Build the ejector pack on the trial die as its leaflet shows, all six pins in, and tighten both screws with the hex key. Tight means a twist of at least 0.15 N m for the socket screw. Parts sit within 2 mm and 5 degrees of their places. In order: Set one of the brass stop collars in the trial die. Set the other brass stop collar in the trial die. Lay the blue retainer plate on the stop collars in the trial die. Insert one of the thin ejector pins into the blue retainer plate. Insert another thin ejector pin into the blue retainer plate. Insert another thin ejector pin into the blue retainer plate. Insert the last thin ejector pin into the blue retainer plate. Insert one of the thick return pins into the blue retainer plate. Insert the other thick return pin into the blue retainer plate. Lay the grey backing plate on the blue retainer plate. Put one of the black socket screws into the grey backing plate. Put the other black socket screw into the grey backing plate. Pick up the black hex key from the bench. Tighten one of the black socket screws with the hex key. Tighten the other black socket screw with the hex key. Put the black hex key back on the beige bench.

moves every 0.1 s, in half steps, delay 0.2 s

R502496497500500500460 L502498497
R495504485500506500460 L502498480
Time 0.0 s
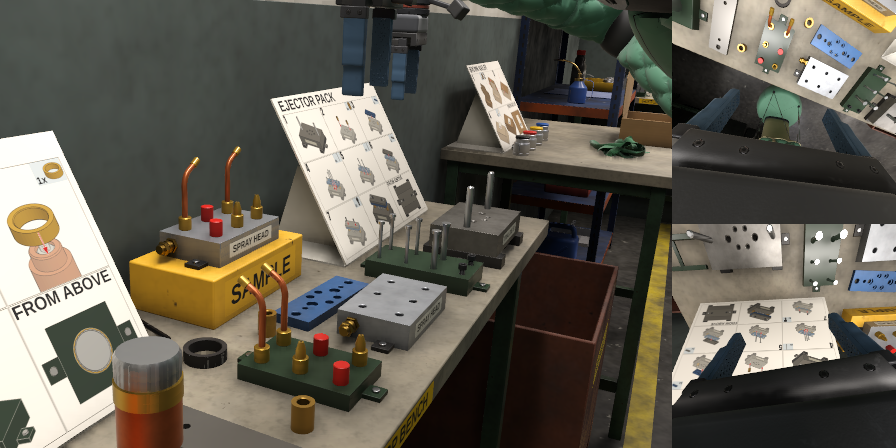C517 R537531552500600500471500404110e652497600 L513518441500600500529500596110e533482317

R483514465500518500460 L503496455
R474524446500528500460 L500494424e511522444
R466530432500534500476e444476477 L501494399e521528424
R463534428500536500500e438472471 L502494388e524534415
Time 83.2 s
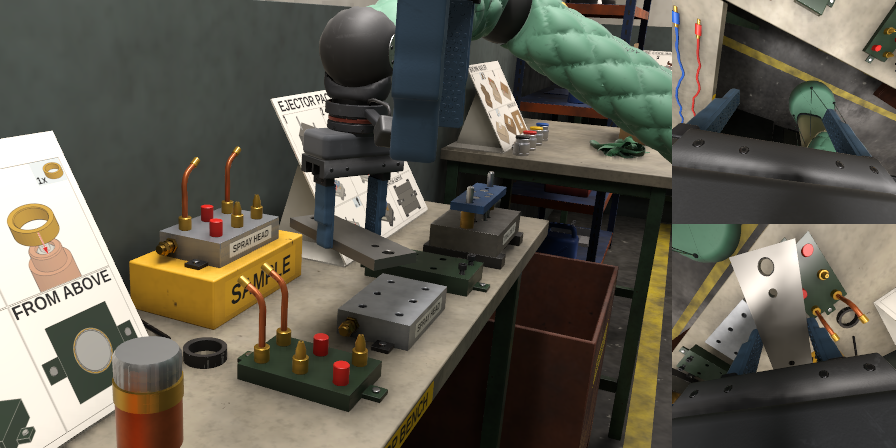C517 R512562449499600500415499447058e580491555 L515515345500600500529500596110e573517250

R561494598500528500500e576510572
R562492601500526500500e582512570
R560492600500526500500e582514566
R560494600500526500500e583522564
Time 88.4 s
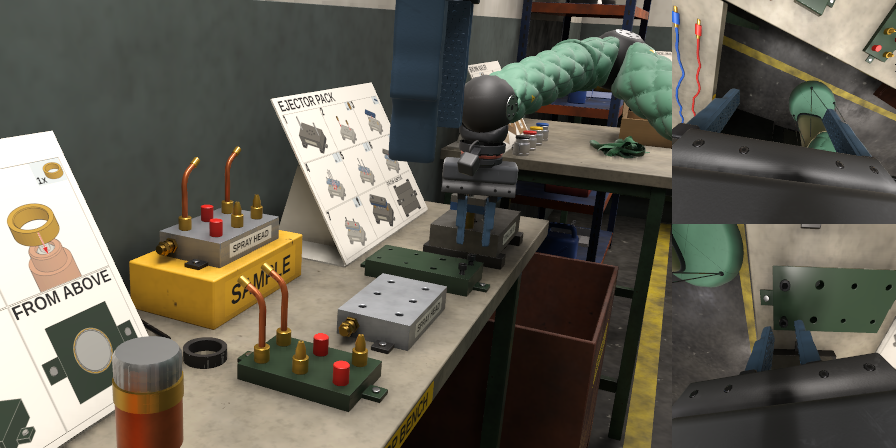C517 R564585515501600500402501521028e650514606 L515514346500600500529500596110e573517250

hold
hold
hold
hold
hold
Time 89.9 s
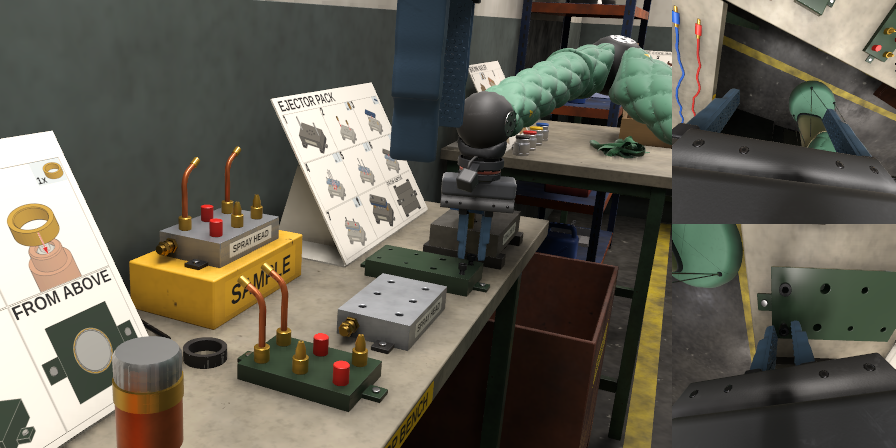C517 R564589516500600500402500521012e649516607 L515514345500600500529500596110e573517250

hold
R503484502
R503460502
R504428505e510476494
R507402511e521466491
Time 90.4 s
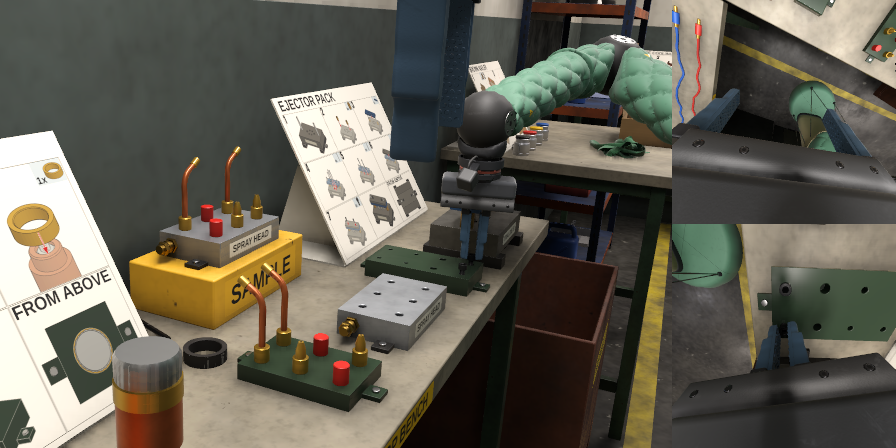C517 R564589516500600500402500521012e649516607 L515515345500600500529500596110e573517250

R514396529
R519402550
R526424575
R532448592e573534514
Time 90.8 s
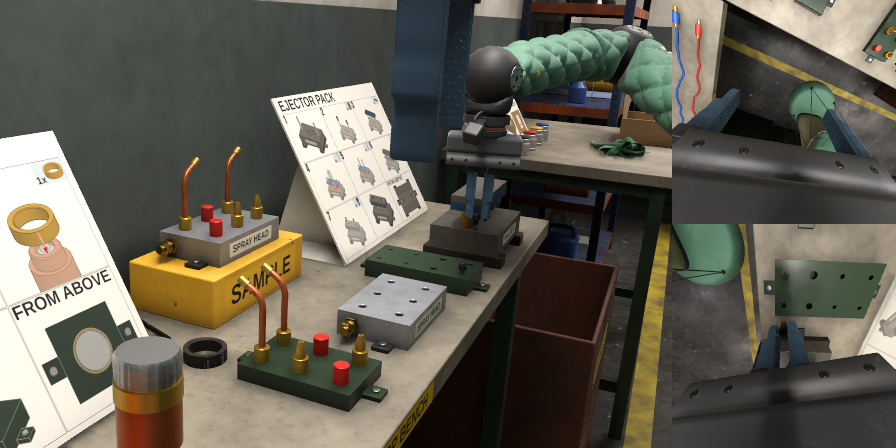C517 R565570519500600500402500521012e656512606 L515515345500600500529500596110e573517250

R537468604
R538482610
R540492611
R539496613e569564508
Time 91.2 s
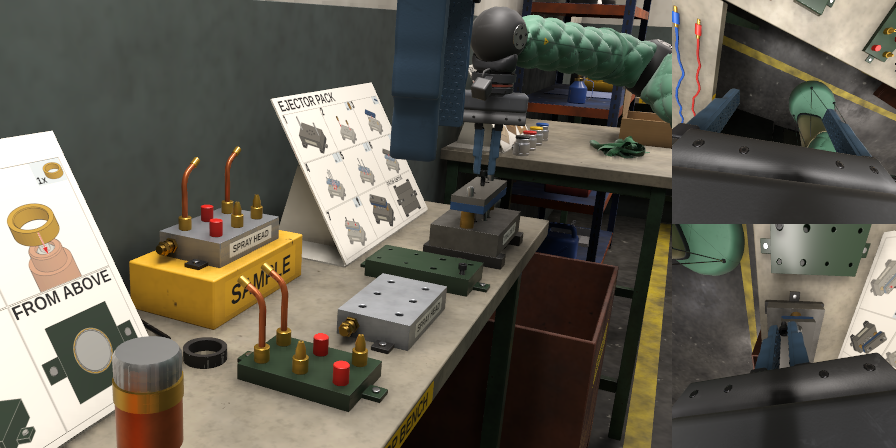C517 R571558537500600499402500521011e672520610 L515514346500600500529500596110e573517250

R534500601e558552504
R531506587
R523518564
R514534536
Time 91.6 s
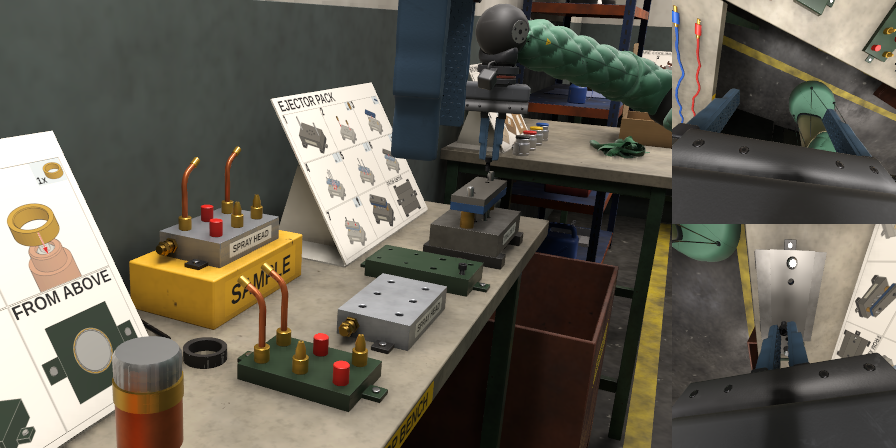C517 R578557559500600499402500521011e688534612 L515514346500600500529500596110e573517250

R505538512
R502534501502500501500
R503522499
hold
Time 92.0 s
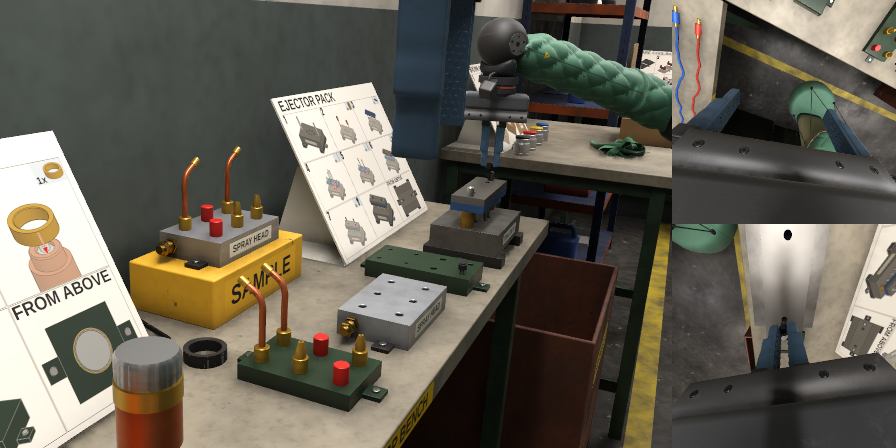C517 R581563569500600500402500521011e694542612 L515514346500600500529500596110e573517250

hold
hold
hold
hold
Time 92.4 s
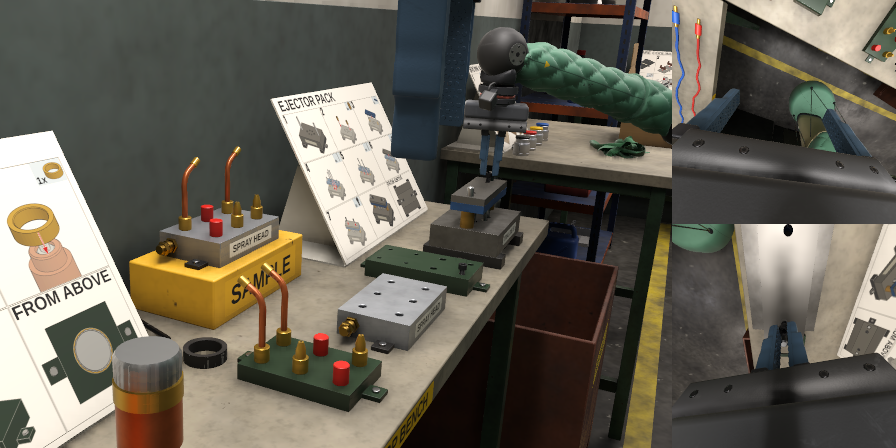C517 R581567569500600500402500521011e695543612 L515514346500600500529500596110e573517250

R501498498
R499498497
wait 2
R503496499
hold
R503502499
R501510498
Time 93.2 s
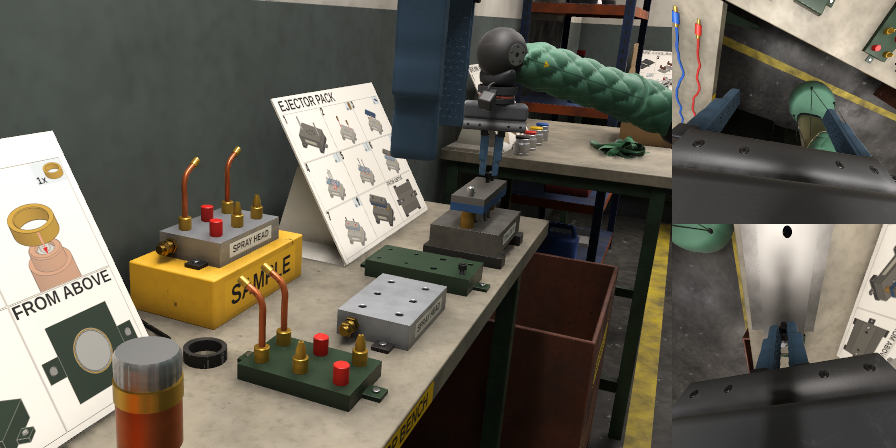C517 R581567569500600500402500521011e695543612 L515514346500600500529500596110e573517250

R501510498500510500500
R503504499500530500500
R503504499500544500500
R503504499500546500500
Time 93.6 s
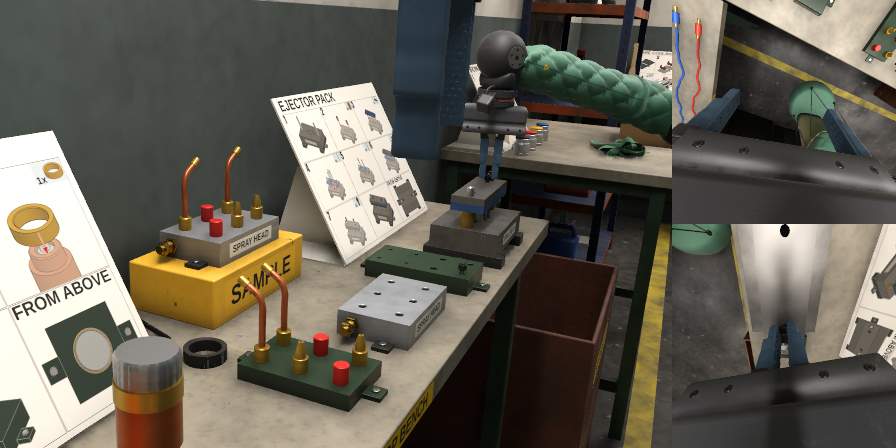C517 R581568569500600500403500526011e695544612 L515514346500600500529500596110e573517250

R503504499500548500500
R503504499500548500500
R503504499500538500512
R503504499500518500500
